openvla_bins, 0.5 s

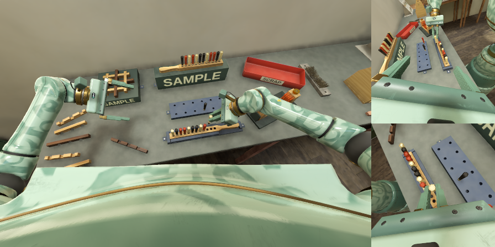R 119 -27 644, -58 26 77, 14 -90 41, 14. L -212 -77 526, 89 12 43, -10 99 -7, 110. Camera 677, 0 -45 -90

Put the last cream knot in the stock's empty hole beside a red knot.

126 142 135 128 123 117 28 128 128 128 128 128 128 255
